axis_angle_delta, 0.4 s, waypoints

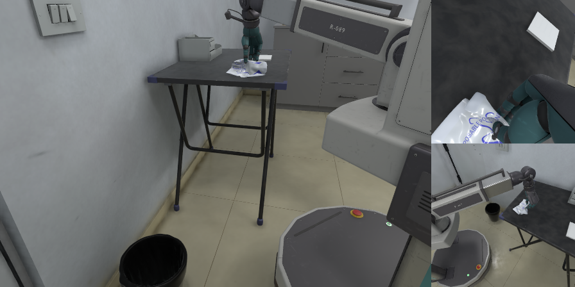R 680 48 799, -24 27 -93, 63 -68 -37, 1, tips 16 41 120, 21 58 122, 4 56 124, -13 60 120, -28 54 107. Camera -279 727 1013, 78 -43 -46, -49 -87 -2

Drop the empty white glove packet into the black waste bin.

position: 0.2 0.1 1.4; rotation: 0.10 -0.99 -0.05 1.7; gripper: 0.0; thumb: 0.0 0.1 0.0; index: 0.0 -0.2 -0.1; middle: 0.0 -0.3 -0.2; ring: 0.1 -0.2 0.0; little: 0.0 0.0 0.0
